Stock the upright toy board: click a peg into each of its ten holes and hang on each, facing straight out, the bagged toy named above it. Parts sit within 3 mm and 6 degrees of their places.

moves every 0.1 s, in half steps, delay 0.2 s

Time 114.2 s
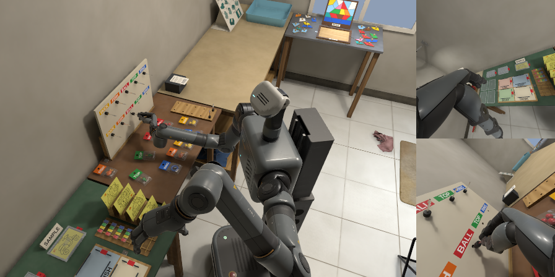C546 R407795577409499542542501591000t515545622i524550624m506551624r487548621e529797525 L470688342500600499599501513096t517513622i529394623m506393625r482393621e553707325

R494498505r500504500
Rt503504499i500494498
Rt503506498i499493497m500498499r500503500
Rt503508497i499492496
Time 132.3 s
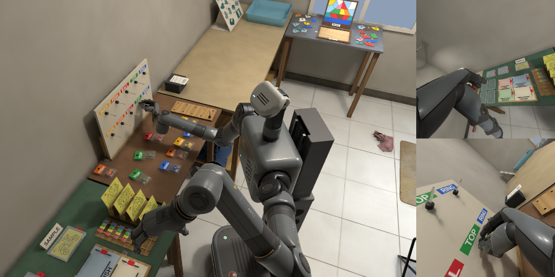C546 R409795602409499542542501591007t517534623i525559624m506555625r487551621e526793532 L471688342500600499599501513096t517513622i529394623m506393625r482393621e553707325

R497504503i499493497m500495498
R498504504
R499502506
R499500506
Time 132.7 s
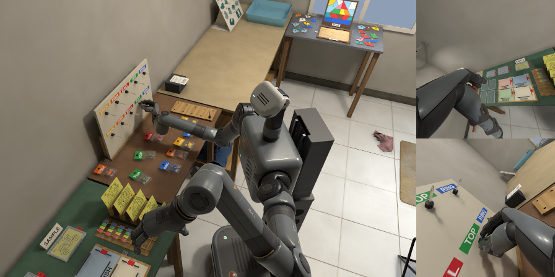C546 R409795602409499542542501591006t517535623i525559624m506556625r487551621e525793532 L471688341500600500599501513096t517513622i529394623m506393625r482393621e553707325

R498496504
R498494504
R497494503
R494494499
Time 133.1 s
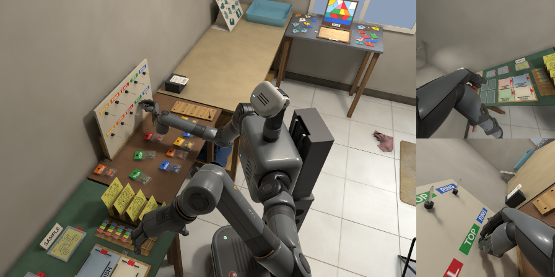C546 R409795603409499542542501591006t517535623i525559624m506556625r487551621e525793532 L471688341500600500599501513096t517513622i529394623m506393625r482393621e553707325

R492498499
R488500502
R490500503
hold
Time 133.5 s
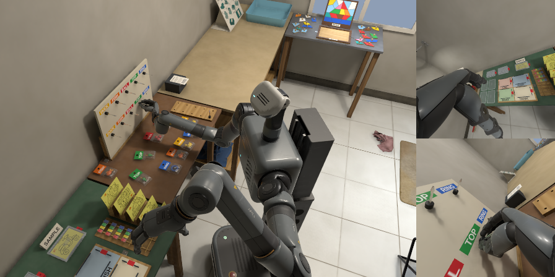C546 R409795603409499542542501591006t516535623i525559624m506556625r487551621e525793532 L471688342499600500599501513096t517513622i529394623m506393625r482393621e553707325

hold
hold
R490500500t502520493i499489496m500492497
R484500500t504530486i499483493m500489495
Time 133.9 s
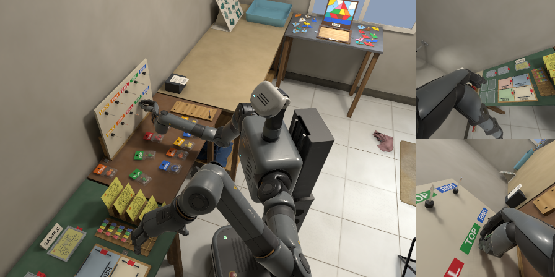C546 R408795603409499542542501591006t516535623i525559624m506556625r487551621e524793532 L471688341499600500599501513096t517513622i529394623m506393625r482393621e553707325

R480500504t504531486i499482493
R475500504m500488494
R471498505i498481492
R468498508t505530485i499482492
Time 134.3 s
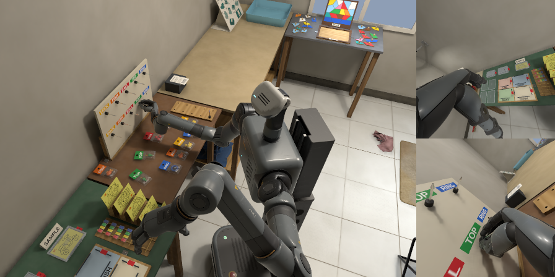C546 R407795603410499543543501590004t516537622i525559624m506556625r487551621e523792532 L471688341499600500599501513096t517513622i529394623m506393625r482393621e553707325

R473498504
hold
hold
R484498503t504523490i499486495m500491496 L491502502
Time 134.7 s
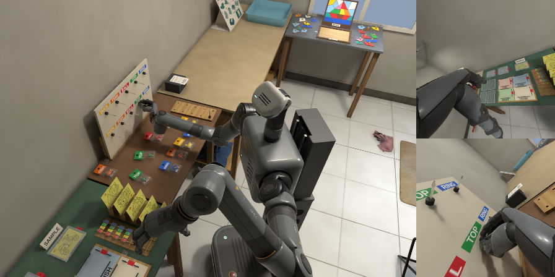C546 R406795603410499543543501590004t516537622i525559624m506556625r487551621e521791532 L472688341499600500599501513096t517513622i529394623m506393625r482393621e553707325

R494498499t501508498i500495499m500497499 L491502502
R496498498t500499500i500501500m500500499r500501500
R499500498t500498500m500501500r500502500 L496500501
R500500500t500498500i500501500m500501500r500503500 L497500500
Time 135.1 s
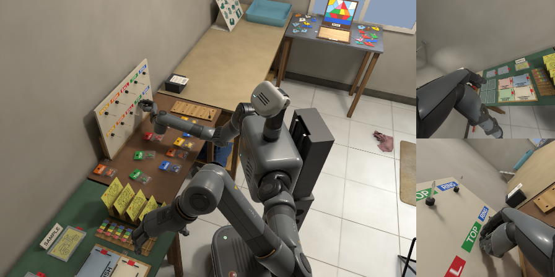C546 R406795603410499543543501590006t516537622i525560624m506557625r487552621e522792532 L471688341499600499599501513096t517513622i529394623m506393625r482393621e554707325

R500498500t500498500i500501500m500501500r500503500
R502498499t500494500i500505499m500507499r499507500
R506500501t500488501i501513500m500514499r499515500 L498500501
R510500500t501484501i502520500m500517499r498520500
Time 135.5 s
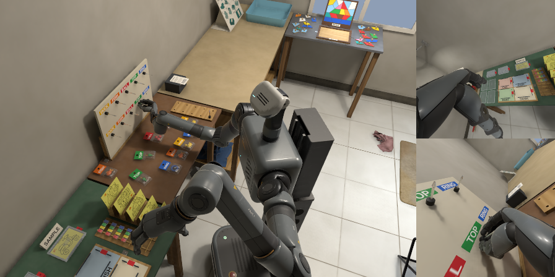C546 R406795603409499542542501591011t516534622i525563624m506560625r487555621e523792532 L471688341500600499599500513096t517513622i529394623m506393625r482393621e553707325

R516500497t501487501i501513501m500515500
R530500489i500504500m500507500r499511500e532510502 L501500502
R546500484t500496500i500497500m500502500
R568500479500504497500m500499500
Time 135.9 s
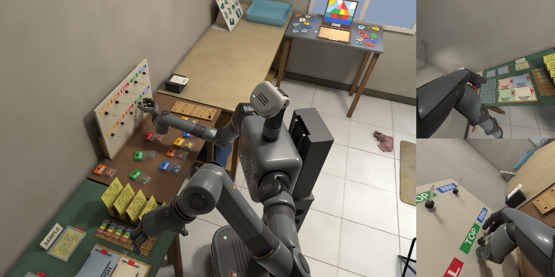C546 R409795602409499542542501591044t517519623i527580625m506578624r485574621e525793532 L470688341500600500599500513096t517513622i529394623m506393625r482393621e553707325

R582500477499508493500
R587502484499520480500 L503500497
R586502498499532467500
R585502506498538463500 L499500498
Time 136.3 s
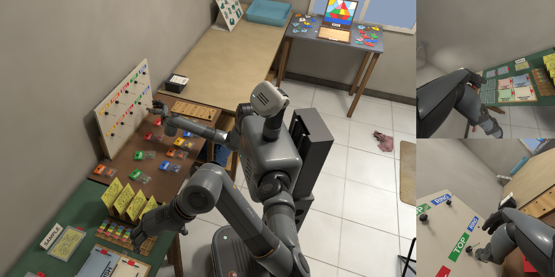C546 R425796598411504546546500589045t517516623i526577625m506578624r485578621e539797529 L470688342500600499599500513096t517513622i529394623m506393625r482393621e553707325

R584504509497538461500
R584504512490534459500e516502495
R585502513482530458500e519498511
R587502515476528458500e515498509
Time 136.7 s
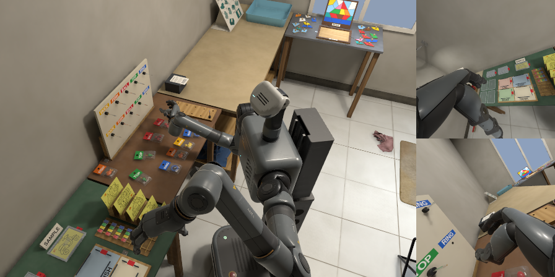C546 R444797599431528567566485574045t517516623i526577625m506578624r485578621e546799524 L470689341500600499599500513096t517513622i529394623m506393625r482393621e553707325

R587504515473526457500e507500502
R585504516470520460500e508500504
R586504518466516461500e510498510
R586504518461512462500e511494514
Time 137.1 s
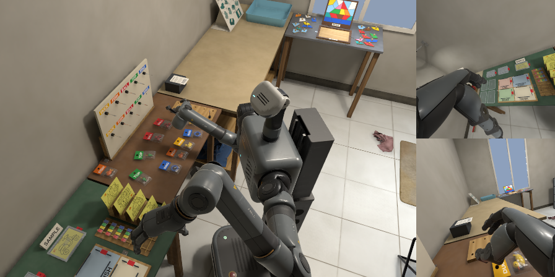C546 R464799602458558570573476564045t517516623i526577625m506578624r485578621e549799525 L470688342500600499599501513096t517513622i529394623m506393625r482393621e553707325

R586502518460510463500e503496507
R588504519458504467500e501500502
R588506519455500470500e493502495
R588506519453496474500e493500501
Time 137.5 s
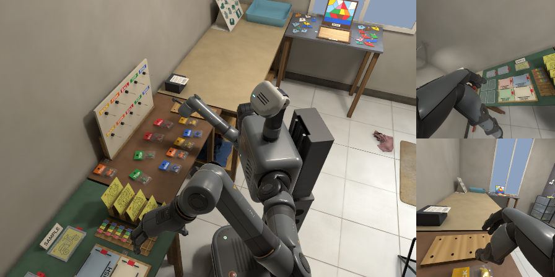C546 R484800605482584551571475566045t517516623i526577625m506578624r485578621e552798527 L470688342500600499599501513096t517513622i529394623m506393625r482393621e553707325

R583506520451492478500e486500501
R572512522456492481500e473502496
R555520517466494484500e464502490
R527530511481496489500e468504482
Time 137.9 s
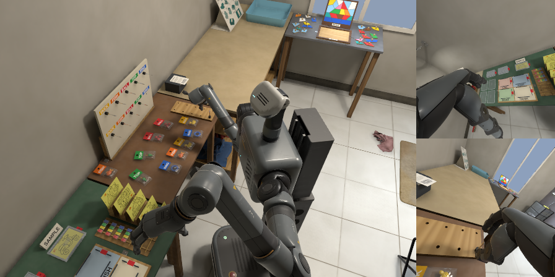C546 R503802609498598518565488575045t517516623i526577625m506578624r485578621e550799527 L470688341500600500599500513096t517513622i529394623m506393625r482393621e553707325

R503534507493498495500e481504482
R494524502
hold
hold
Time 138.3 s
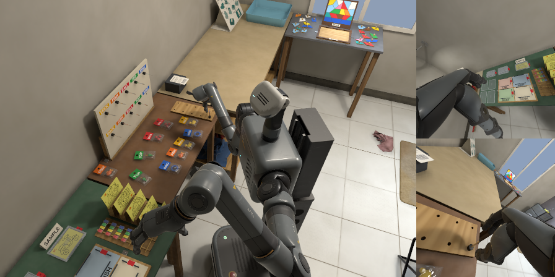C546 R508809610503600505562494578045t517516623i526577625m506578624r485578621e544799524 L470689341500600500599500513096t517513622i529394623m506393625r482393621e553707325

hold
hold
R501516502t500503500i500497500m500498500r500497500
R501536502t500505500i500495500m500496500r500495500
R500550500m500496500
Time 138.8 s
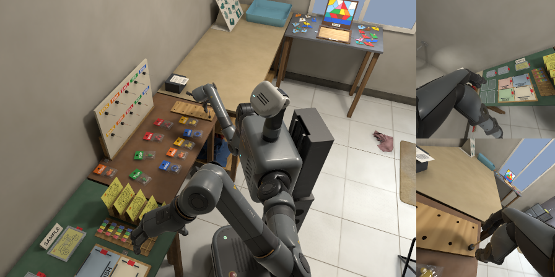C546 R508809610503600506562493578045t517516623i526577625m506578624r485578621e544800523 L470688341500600499599501513096t517513622i529394623m506393625r482393621e553707325

R500554500t500504500i500495500m500496500r500495500
R500546500t500504500i500496500m500496500r500495500
R500534500i500496500m500496500r500495500
R500522500t500504500i500495500m500496500r500495500
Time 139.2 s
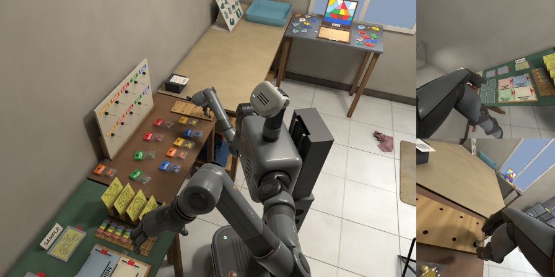C546 R508819611504600506562493578035t517521623i526572625m506573624r485573621e545800520 L470688341500600499599500513096t517513622i529394623m506393625r482393621e553707325

R500514500t500504500i500496500m500496500r500495500
Rt500504500i500495500m500496500r500495500
Rt500504500i500495500m500496500r500495500
Rt500504500i500495500m500496500r500495500
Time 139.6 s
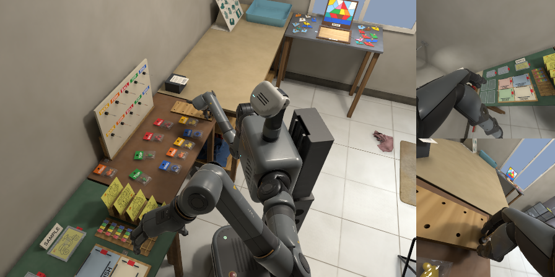C546 R508825611503600506562493578026t517525624i525567625m506568624r486567621e545801518 L470688341500600500599500513096t517513622i529394623m506393625r482393621e553707325

Rt500504500i500495500m500496500r500495500
Rt500504500i500495500m500496500r500495500
Rt500504500i500495500m500496500r500494500
Rt500504500i500499500m500496500r500494500
